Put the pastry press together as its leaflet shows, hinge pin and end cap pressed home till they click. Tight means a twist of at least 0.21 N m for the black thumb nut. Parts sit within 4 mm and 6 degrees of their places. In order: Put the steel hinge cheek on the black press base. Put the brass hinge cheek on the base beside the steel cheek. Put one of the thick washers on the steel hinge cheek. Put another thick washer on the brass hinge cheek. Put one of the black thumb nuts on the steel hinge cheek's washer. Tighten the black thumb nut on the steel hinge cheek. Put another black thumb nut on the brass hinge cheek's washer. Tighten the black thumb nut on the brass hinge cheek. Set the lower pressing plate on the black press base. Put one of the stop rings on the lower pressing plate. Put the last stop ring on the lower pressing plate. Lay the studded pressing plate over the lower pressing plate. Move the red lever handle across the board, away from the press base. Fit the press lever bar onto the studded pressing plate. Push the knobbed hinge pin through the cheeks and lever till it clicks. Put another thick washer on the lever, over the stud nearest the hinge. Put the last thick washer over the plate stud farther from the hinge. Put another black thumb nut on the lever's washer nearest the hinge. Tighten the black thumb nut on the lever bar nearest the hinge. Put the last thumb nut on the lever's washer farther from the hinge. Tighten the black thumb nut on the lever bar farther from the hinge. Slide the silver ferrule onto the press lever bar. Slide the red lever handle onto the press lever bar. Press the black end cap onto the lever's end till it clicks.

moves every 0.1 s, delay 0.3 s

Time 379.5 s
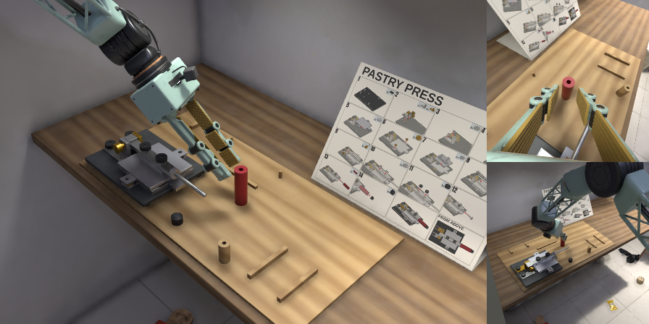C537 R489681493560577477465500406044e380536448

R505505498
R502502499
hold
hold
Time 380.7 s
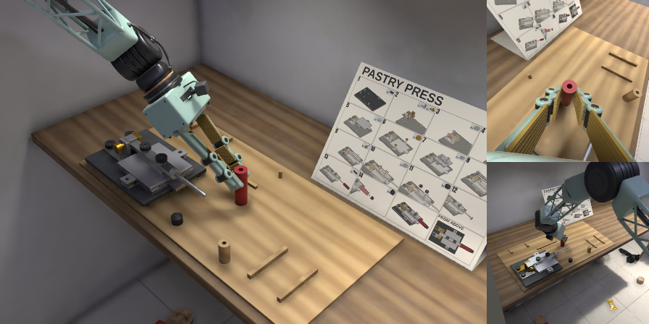C537 R494687491561576477465500406028e384542448

R500490500
R500480500
R499473499502500502500
R500475497504501504500
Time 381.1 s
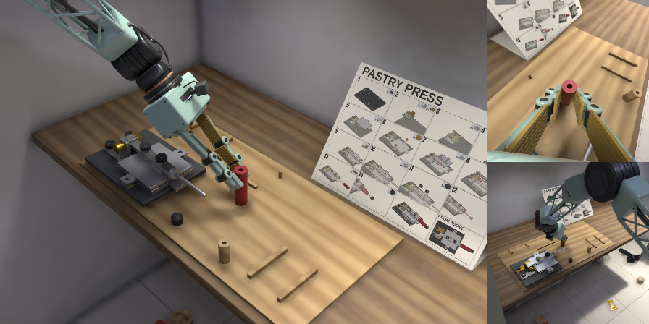C537 R494687491561576477465500406027e384542448

R499485493507502508500
R499495491511502511500
R500500489513502513500
R500500488515502515500
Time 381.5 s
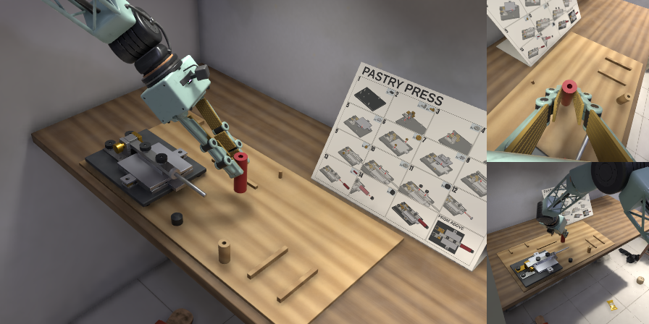C537 R494678491559578479465502406027e383534444

R500499488515503516500
R500500489515503515500
R500500490514502515500
R500500489513502515500
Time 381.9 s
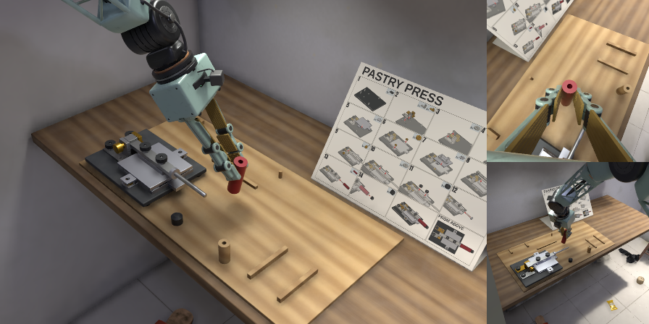C537 R494677486543590494460513409027e387527433

R500500489513503516500
R499500488514503518500
R500501487514503519500
R500501487514503520500
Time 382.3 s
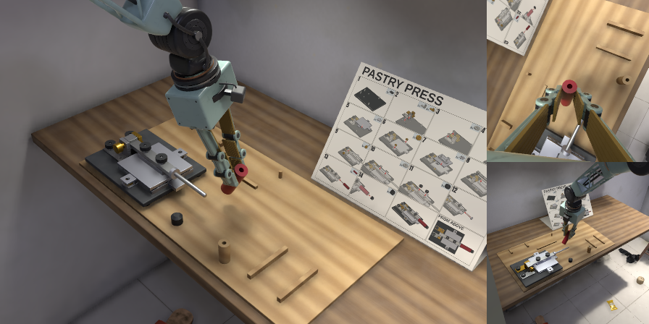C537 R493676481524597509452520414027e395524421

R499500487514504520500
R500500487514504520500
R500501487513503521500
R499501487512503522500
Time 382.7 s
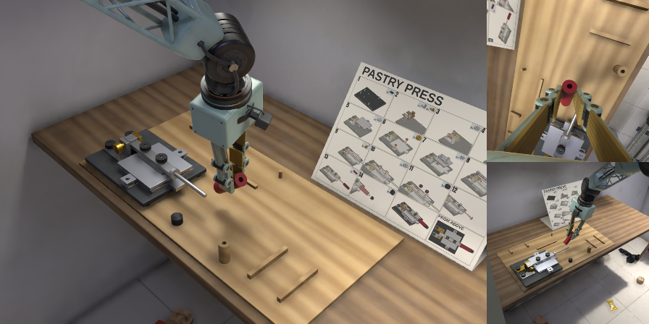C537 R493676476499597525442520421027e406528409

R499501487512503522500
R499500487512502521500
R499501487511502521500
R499506489509502520500
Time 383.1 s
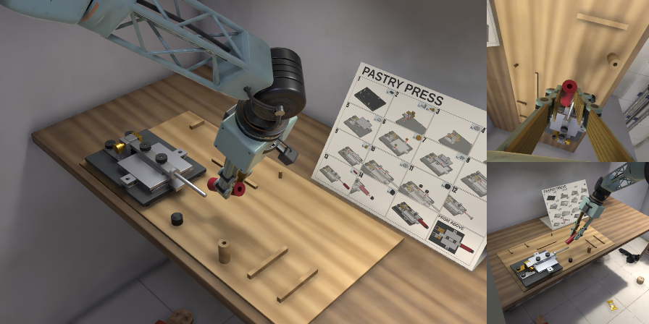C537 R493676470474588541433514428027e418540398

R499513490508501517500
R499522494506501512500
R499527496504501507500
R499524499502500503500
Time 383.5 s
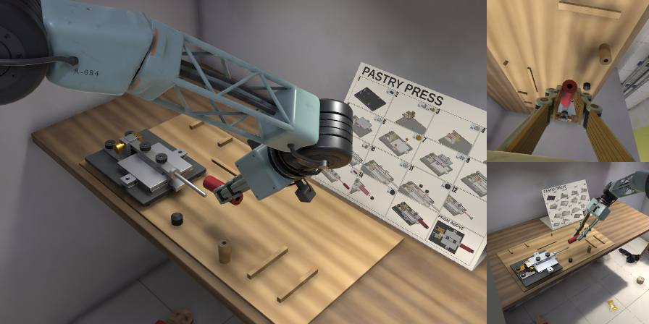C537 R492677465454572552428503431027e430559390

R500516499
R500507500
hold
hold
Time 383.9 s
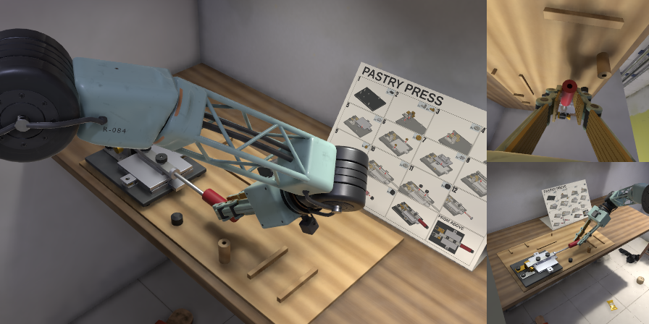C537 R492687464447565555428500431027e436576387

hold
R499499500
R499499501500499500500
R499499502
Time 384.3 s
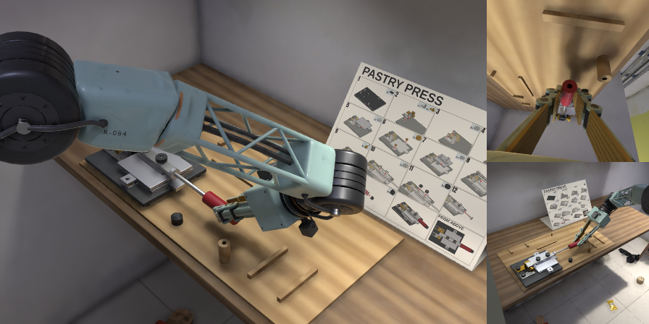C537 R492688464448565555428500431027e436577387

R498500502
R497500502
R497500503
R496500504
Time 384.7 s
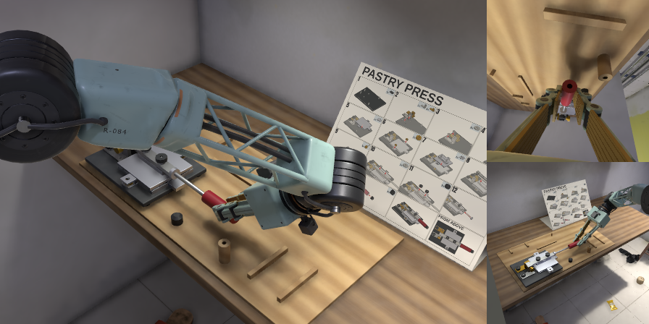C537 R492688464448566554428500430027e436577387

R496500504
hold
R499500501
hold
